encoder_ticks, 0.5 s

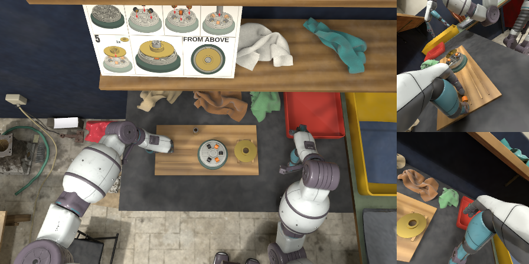R joints 46 -18 -17 123 -24 -110 3, 639 11 169, 0 0 -100, 100 0 0, 119, tips 21 -14 152, 30 130 154, 6 130 155. L joints 78 83 -70 96 123 -61 -82, 565 509 43, 0 0 -100, -20 98 0, 13, tips 21 -35 153, 23 -81 155, 8 -55 93. Torso joints 450. Base. Camera 369 321 1209, 25 5 -97, 19 -98 0
2573,1838,1855,3452,1780,798,2087,119,21,-14,152,30,130,154,6,130,155,2930,2996,1249,3136,3443,1351,1113,13,21,-35,153,23,-81,155,8,-55,93,450,0,0,2048

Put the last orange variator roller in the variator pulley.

2573,1838,1855,3452,1780,798,2087,119,21,-14,152,30,130,154,6,130,155,2926,2992,1248,3132,3443,1355,1108,13,21,-37,153,23,-79,155,9,-55,92,450,0,0,2048
